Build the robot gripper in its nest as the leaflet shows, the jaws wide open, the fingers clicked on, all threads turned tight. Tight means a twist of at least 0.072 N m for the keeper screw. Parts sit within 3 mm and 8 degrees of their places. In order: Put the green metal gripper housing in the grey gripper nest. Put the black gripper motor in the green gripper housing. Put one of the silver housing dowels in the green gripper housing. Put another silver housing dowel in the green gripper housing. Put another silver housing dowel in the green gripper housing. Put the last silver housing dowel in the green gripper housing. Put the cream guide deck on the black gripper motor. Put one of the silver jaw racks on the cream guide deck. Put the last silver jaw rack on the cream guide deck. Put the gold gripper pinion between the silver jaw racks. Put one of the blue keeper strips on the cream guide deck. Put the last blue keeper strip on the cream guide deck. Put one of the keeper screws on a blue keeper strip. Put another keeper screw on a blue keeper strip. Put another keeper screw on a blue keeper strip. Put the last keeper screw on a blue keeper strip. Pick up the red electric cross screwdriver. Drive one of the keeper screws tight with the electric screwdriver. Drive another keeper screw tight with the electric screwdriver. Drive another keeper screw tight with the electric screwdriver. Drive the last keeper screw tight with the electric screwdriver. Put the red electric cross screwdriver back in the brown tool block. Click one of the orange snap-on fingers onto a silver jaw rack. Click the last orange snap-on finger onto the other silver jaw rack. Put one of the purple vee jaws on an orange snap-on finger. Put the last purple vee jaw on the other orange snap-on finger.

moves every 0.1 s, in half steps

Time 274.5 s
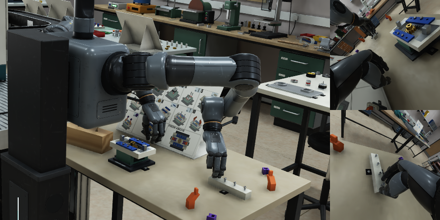C517 R557671644500600504512504401018t517530624i525564624m506564624r487540566e562573597 L499671713499600499434500575019t517471623i525436625m506436625r487459567e412577749

R500506500e499494508
Re499494508
hold
hold
hold
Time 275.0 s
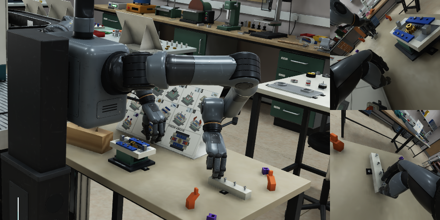C517 R557671644500600504512504401018t517530624i525564624m506564624r487540566e562572598 L499671713499600499434500575019t517471623i525436625m506436625r487459567e412577749

Rt500504500i500498500m500497500
Rt500506500i500496500m500495500
Rt500506500
Rt500506500i500496500m500495500
Rt500505500i500496500m500495500
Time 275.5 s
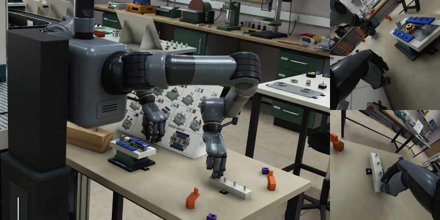C517 R557671644500600504512504401007t517536624i525560624m506559625r487540566e561572598 L499671713499600499434500575019t517471623i525436625m506436625r487459567e412577749

Rt500505500i500496500m500495500
Rt500505500i500495500m500495500
Rt500502499i500499500m500497500
Rt501506498i500498499m500499499r500500499
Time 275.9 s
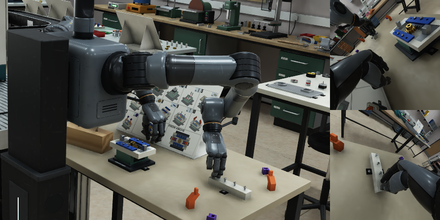C517 R557671644500600504512504401001t516539625i524557625m506555625r487540566e561572598 L499671713499600499434500575019t517471623i525436625m506436625r487459567e412577749

Rt501508497i500498499m500498498r500500497
hold
Rt501508498i500496499m500497499r500500497
Rt501507498i500495498r500500497
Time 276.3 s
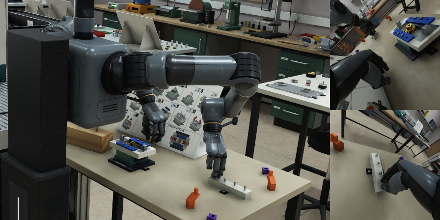C517 R557671644500600504512504401000t517541624i524558625m506554624r487540563e562572598 L499671713499600499434500575019t517471623i525436625m506436625r487459567e412577749

hold
Rr500500497
hold
hold
R498500498r500501498
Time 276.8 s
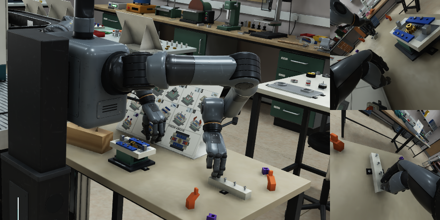C517 R557671644500600504512504401000t517541624i524557624m506554624r487540560e561572598 L499671713499600499434500575019t517471623i525436625m506436625r487459567e412577749

hold
R498500498
hold
hold
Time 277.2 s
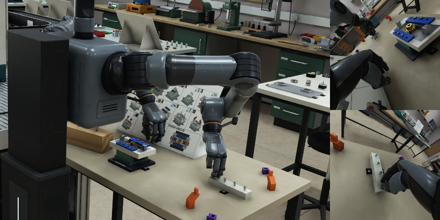C517 R557671644500600504512504401000t517540624i524557624m506553624r487541558e561572598 L499671713499600499434500575019t517471623i525436625m506436625r487459567e412577749

Rt499500499i500499500m500499499r500501500
hold
Rm500500499
Rm500499499
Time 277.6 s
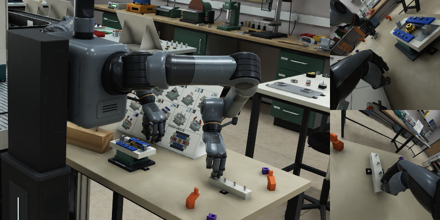C517 R557671644500600504512504401000t516538623i524557625m506553624r487542558e561572598 L499671713499600499434500575019t517471623i525436625m506436625r487459567e412577749

Rt500501499
Rm500498499
hold
hold
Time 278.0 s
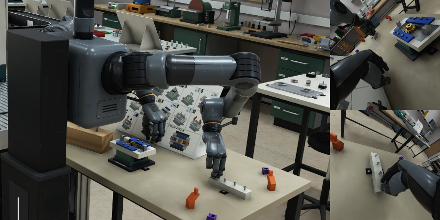C517 R557671644500600504512504401000t516538623i524557625m506553623r487542558e561572598 L499671713499600499434500575019t517471623i525436625m506436625r487459567e412577749

hold
R500496500
R500492500
R500486500
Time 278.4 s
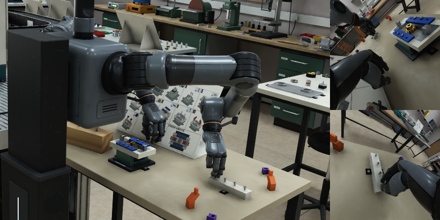C517 R557671644500600504512504401000t516538623i524557625m506552623r487542558e561572598 L499671713499600499434500575019t517471623i525436625m506436625r487459567e412577749

R500482500
R500482500
R500484500
R498484500
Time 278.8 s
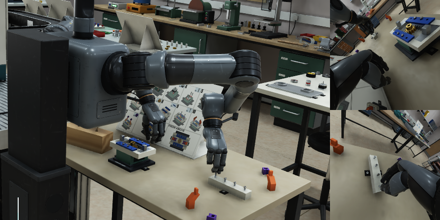C517 R557667644500600504512504401000t516538623i524557625m506552623r487542558e561570596 L499671713499600499434500575019t517471623i525436625m506436625r487459567e412577749

R498484500
R500490500
hold
hold
hold
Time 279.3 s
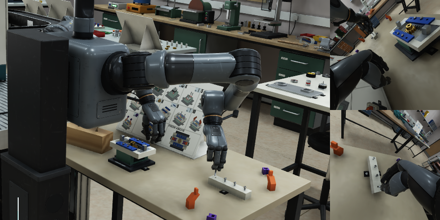C517 R557665644500600504512504401000t516538623i524557625m506552623r487542558e561569596 L499671713499600499434500575019t517471623i525436625m506436625r487459567e412577749

hold
R491492504500504500500
R479484510500508500500
R458478524498516500500
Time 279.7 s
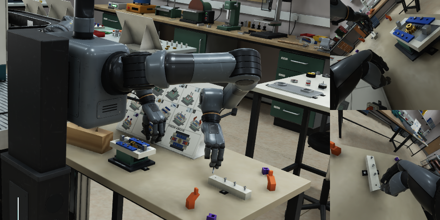C517 R555663645500600504509504401000t516538623i524557625m506552623r487542558e561569596 L499671713499600499434500575019t517471623i525436625m506436625r487459567e412577749

R435474536498524500500
R418472543498530500500
R409472549498532500500
R405474550498534500500
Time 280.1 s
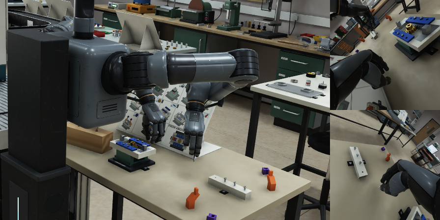C517 R536657655501600502486502401000t516538623i524557625m506552623r487542558e561571606 L499671713499600499434500575019t517471623i525436625m506436625r487459567e412577749

R405474550498534500500e494508558
R405474550498534502500e492506556
R406476552498534502500e490510557
R406476552498536502500e488512555
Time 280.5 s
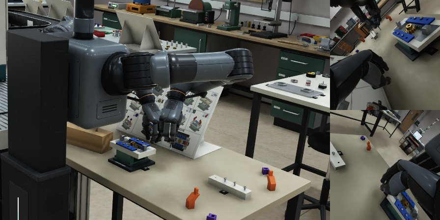C517 R515651665501600500461501408000t516538623i524557625m506552623r487542558e560573618 L499671713499600499434500575019t517471623i525436625m506436625r487459567e412577749

R408478551498536502500e485512553
R413482548498532502500e483512552
R422488543498528502500e484510546
R446502528500520502500
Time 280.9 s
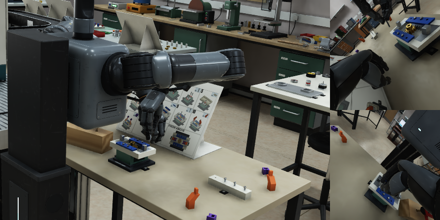C517 R499648674501600498443499418000t516538623i524557625m506552623r487542558e556575630 L499671713499600499434500575019t517471623i525436625m506436625r487459567e412577749

R470516516502512502500
R489524506
R498522502500502502500
hold
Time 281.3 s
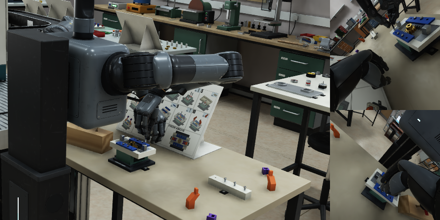C517 R495652676500600498438498421000t516538623i524557625m506552623r487542558e555578633 L499671713499600499434500575019t517471623i525436625m506436625r487459567e412577749

R500504500
hold
hold
hold
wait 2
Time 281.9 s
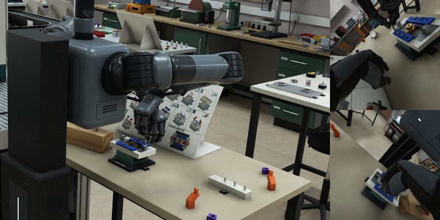C517 R495652676500600498438498421000t516538623i524557625m506552623r487542558e555578633 L499671713499600499434500575019t517471623i525436625m506436625r487459567e412577749

R500500502
hold
hold
hold
R502500498502500500500
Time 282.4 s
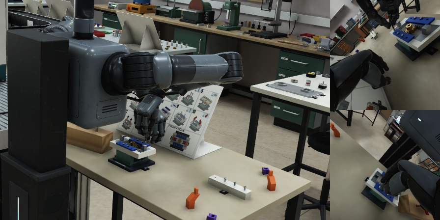C517 R496652676500600498438498421000t516538623i524557625m506552623r487542558e555578633 L499671713499600499434500575019t517471623i525436625m506436625r487459567e412577749

R502502498
R502504498
R500506500
R500506500
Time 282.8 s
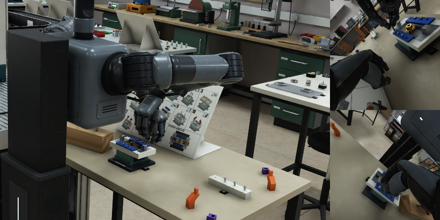C517 R496653676500600499438499421000t516538623i524557625m506552623r487542558e555578632 L499671713499600499434500575019t517471623i525436625m506436625r487459567e412577749

R500506500
R500506500
R500506500
hold
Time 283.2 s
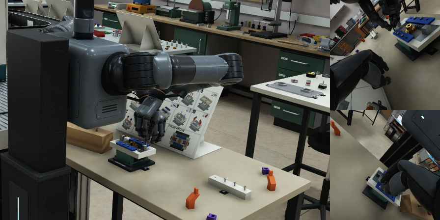C517 R496655676500600499438499421000t516538623i524557625m506552623r487542558e555579633 L499671713499600499434500575019t517471623i525436625m506436625r487459567e412577749

hold
hold
R500502500
R500506500
R498510500
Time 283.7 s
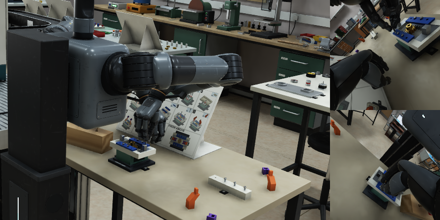C517 R496656676500600499438499421000t516538623i524557625m506552623r487542558e555580633 L499671713499600499434500575019t517471623i525436625m506436625r487459567e412577749

R498512500
R498514502
R500514502
R500510500
